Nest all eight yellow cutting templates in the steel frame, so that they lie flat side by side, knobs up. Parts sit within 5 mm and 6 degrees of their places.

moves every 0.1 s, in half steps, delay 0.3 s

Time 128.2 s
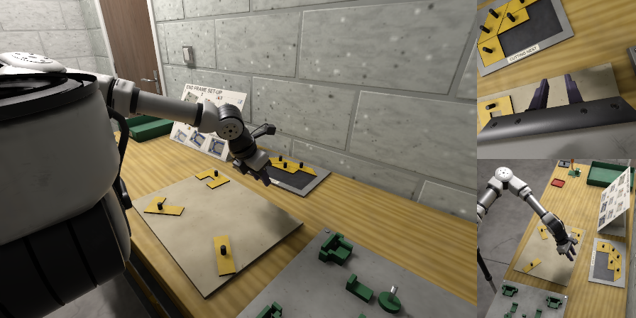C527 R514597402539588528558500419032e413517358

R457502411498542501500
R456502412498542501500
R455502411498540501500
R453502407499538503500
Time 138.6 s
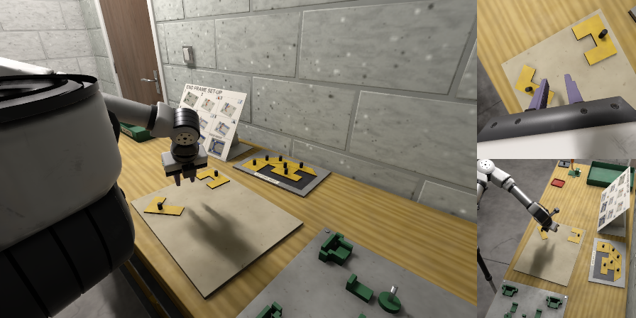C527 R454597404478588542588499547032e395508340

R474524487
R490516494
hold
hold
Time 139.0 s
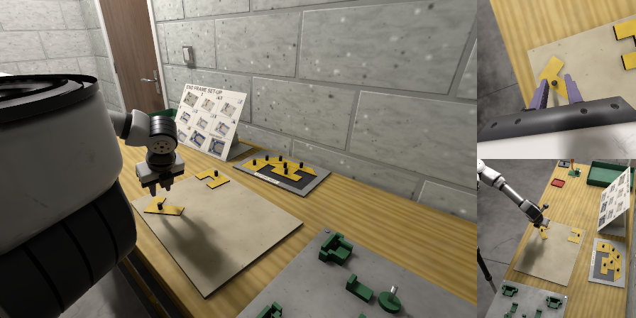C527 R439600397472588538580500560032e389508331

R501512497
R500524496
R500536496
R499538498
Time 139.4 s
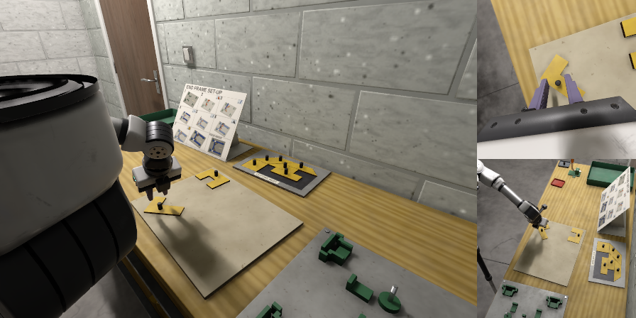C527 R438602396472588538580500560032e388509330

R500532500
R502524499
R500512500
R500506500
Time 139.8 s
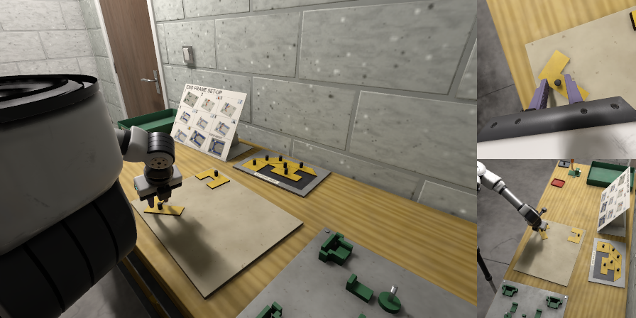C527 R438608395472588538580500560032e387514331

hold
hold
hold
R500500500500500500468
hold
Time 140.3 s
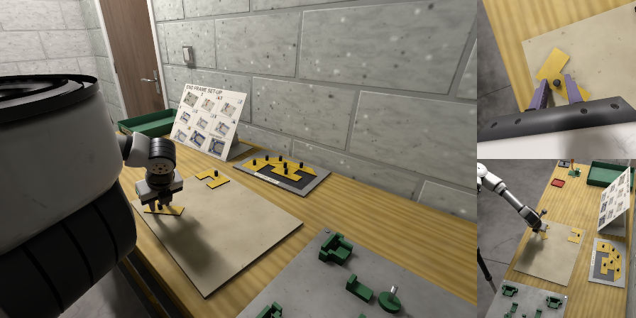C527 R438611395472588538580500560032e387516332

hold
hold
hold
hold
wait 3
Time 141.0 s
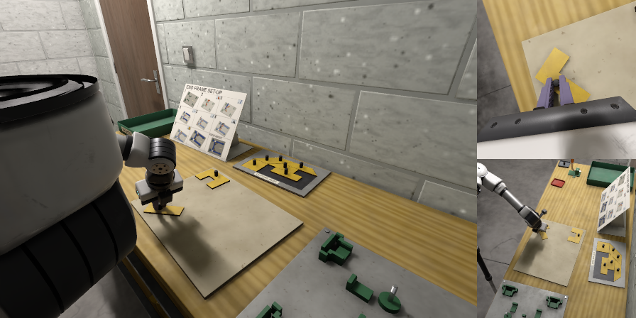C527 R438611395472588538580500560012e387516332

hold
R500480500
R504460502e503466494
R521440513500502500500e514456504
R544434528500504500500e528460523
R570446540500510500500
R588464551500514500500
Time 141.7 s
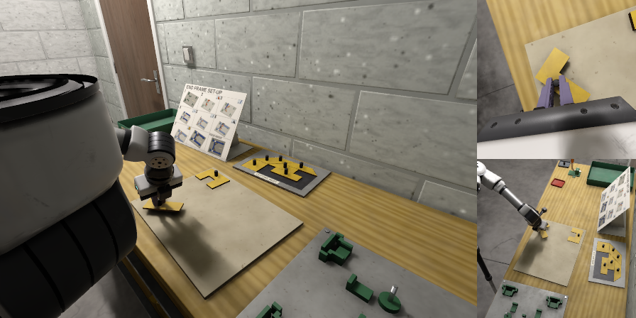C527 R439606396472588538580500560012e388513331

R596484557500520500500
R600494560500522500500
R602498559500522500500
R601500557502522499500
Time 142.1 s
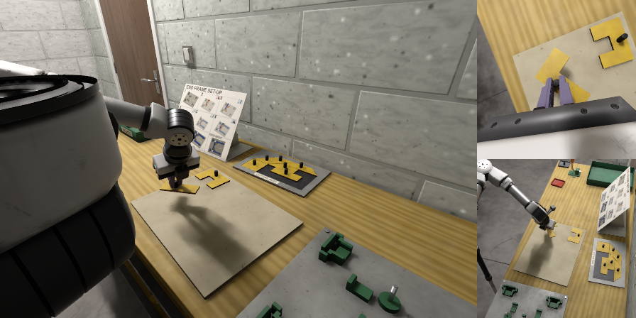C527 R453597404475588539584500554012e395508339

R601500557502522499500
R599500558502522499500
R602498559500522500500
R601500557500522500500e576510546
